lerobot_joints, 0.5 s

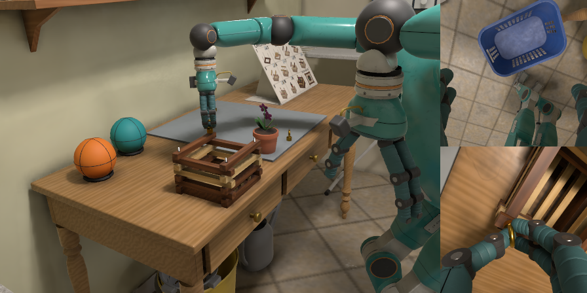R joints 111 44 -73 70 98 -89 -45, 602 -83 152, -3 11 -99, -9 99 11, 0, tips 0 -6 144, 12 5 146, -12 6 146. L joints 121 128 -86 131 -71 92 -27, 310 423 219, 0 0 -100, 56 -83 0, 126, tips 0 75 145, 12 -74 147, -12 -74 147. Torso joints 398. Base. Camera 477 954 514, 9 -92 -39, -100 -7 -5
{"right_j1.pos": 111.3, "right_j2.pos": 44.4, "right_j3.pos": -72.6, "right_j4.pos": 69.9, "right_j5.pos": 97.6, "right_j6.pos": -88.7, "right_j7.pos": -44.9, "right_grip.pos": 0, "right_thumb_x.pos": 0.0, "right_thumb_y.pos": -6.3, "right_thumb_z.pos": 143.9, "right_index_x.pos": 11.5, "right_index_y.pos": 5.4, "right_index_z.pos": 146.0, "right_middle_x.pos": -11.5, "right_middle_y.pos": 5.7, "right_middle_z.pos": 146.0, "left_j1.pos": 120.7, "left_j2.pos": 127.8, "left_j3.pos": -86.2, "left_j4.pos": 130.8, "left_j5.pos": -71.0, "left_j6.pos": 91.7, "left_j7.pos": -26.9, "left_grip.pos": 100, "left_thumb_x.pos": 0.0, "left_thumb_y.pos": 75.1, "left_thumb_z.pos": 145.4, "left_index_x.pos": 11.5, "left_index_y.pos": -74.0, "left_index_z.pos": 146.6, "left_middle_x.pos": -11.5, "left_middle_y.pos": -74.0, "left_middle_z.pos": 146.6, "t1.pos": 398.1, "forward.pos": 0.0, "left.pos": 0.0, "turn_left.pos": 0.0}

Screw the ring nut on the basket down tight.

{"right_j1.pos": 113.5, "right_j2.pos": 45.4, "right_j3.pos": -76.6, "right_j4.pos": 75.2, "right_j5.pos": 93.5, "right_j6.pos": -86.2, "right_j7.pos": 28.6, "right_grip.pos": 0, "right_thumb_x.pos": 0.0, "right_thumb_y.pos": 10.9, "right_thumb_z.pos": 134.8, "right_index_x.pos": 11.5, "right_index_y.pos": -11.9, "right_index_z.pos": 137.1, "right_middle_x.pos": -11.5, "right_middle_y.pos": -12.2, "right_middle_z.pos": 137.0, "left_j1.pos": 120.7, "left_j2.pos": 127.7, "left_j3.pos": -86.2, "left_j4.pos": 130.8, "left_j5.pos": -71.0, "left_j6.pos": 91.7, "left_j7.pos": -26.9, "left_grip.pos": 100, "left_thumb_x.pos": 0.0, "left_thumb_y.pos": 75.1, "left_thumb_z.pos": 145.4, "left_index_x.pos": 11.5, "left_index_y.pos": -74.0, "left_index_z.pos": 146.6, "left_middle_x.pos": -11.5, "left_middle_y.pos": -74.0, "left_middle_z.pos": 146.6, "t1.pos": 398.3, "forward.pos": 0.0, "left.pos": 0.0, "turn_left.pos": 0.0}
